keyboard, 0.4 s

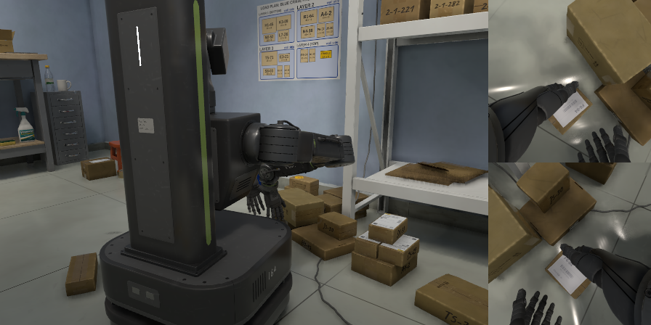R 87 502 1397, -29 60 75, 45 77 -44, 31, tips 58 74 73, 27 113 88, 5 121 93, -18 114 89, -40 96 77. L 74 501 1418, 51 59 -62, 17 -78 -61, 31, tips 57 -74 73, 27 -113 89, 5 -122 93, -18 -114 89, -40 -96 77. Base. Camera 673, -1 22 97, 100 3 0

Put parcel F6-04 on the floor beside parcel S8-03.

R> f25 x1 L> a1 f26
